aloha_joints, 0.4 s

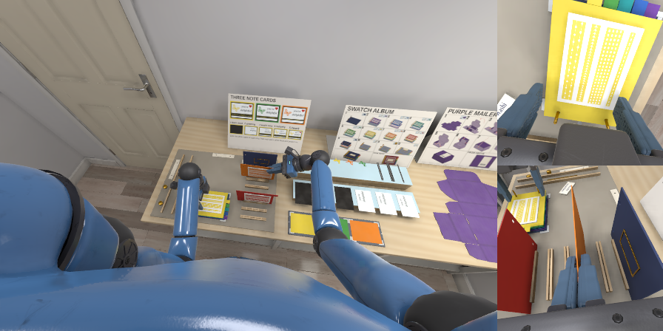R joints -4 20 72 55 -90 90, 551 3 134, -3 82 -58, 100 7 5, 5. L joints 13 -6 110 0 -104 -99, 388 290 64, 0 1 -100, -100 -8 0, 94. Torso joints 748. Base. Head 11 57. Camera 98 14 860, 53 11 -84, 20 -98 0
[0.233, -0.103, 1.915, -0.004, -1.808, -1.728, 1.00, -0.078, 0.354, 1.265, 0.953, -1.564, 1.576, 0.06, 0.748, 0.000, 0.000, 0.000, 0.199, 0.999]

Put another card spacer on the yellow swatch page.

[0.172, 0.129, 1.675, -0.006, -1.803, -1.667, 0.60, -0.075, 0.360, 1.480, 0.972, -1.686, 1.756, 0.00, 0.748, 0.000, 0.000, 0.000, 0.198, 0.999]
